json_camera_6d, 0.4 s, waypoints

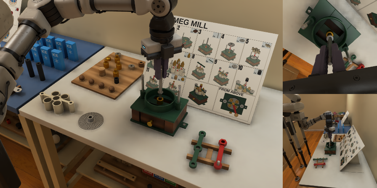R 60 -61 863, 2 80 60, 91 -26 33, 10. Base. Camera 645, -1 -80 -60
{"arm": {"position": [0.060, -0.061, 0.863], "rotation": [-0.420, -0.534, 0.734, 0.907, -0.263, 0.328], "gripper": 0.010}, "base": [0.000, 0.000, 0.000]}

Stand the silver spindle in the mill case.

{"arm": {"position": [0.060, -0.053, 0.868], "rotation": [-0.417, -0.537, 0.734, 0.909, -0.261, 0.325], "gripper": 0.000}, "base": [0.000, 0.000, 0.000]}
